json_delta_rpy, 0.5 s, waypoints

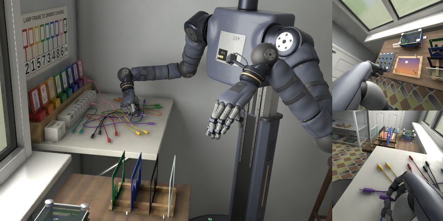R 232 -411 27, -32 38 -87, 77 64 0, 0, tips 17 35 106, 18 57 108, 6 45 63, -10 42 56, -22 42 51. L 423 292 260, 0 0 -100, -100 0 0, 96, tips 15 12 123, 21 -106 124, 4 -106 125, -13 -107 122, -28 -104 102. Base. Camera 1149 934 646, -59 -74 -34, -79 61 5

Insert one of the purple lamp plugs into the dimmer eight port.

{"right": {"position": {"x": 1.2, "y": -64.0, "z": 30.0}, "rotation": {"roll": 0.1, "pitch": 0.0, "yaw": -38.0}, "thumb": {"thumb_x": 0.9, "thumb_y": 6.8, "thumb_z": -3.0}, "index": {"index_x": 1.1, "index_y": -7.2, "index_z": -4.2}, "middle": {"middle_x": 0.0, "middle_y": 0.0, "middle_z": -0.1}, "ring": {"ring_x": -0.8, "ring_y": 0.5, "ring_z": -0.6}, "little": {"little_x": 0.6, "little_y": -0.9, "little_z": 0.6}}, "left": {"position": {"x": 0.1, "y": -0.6, "z": 0.0}}, "base": {"forward": 0.2, "left": 0.0, "turn_left": 0.1}}
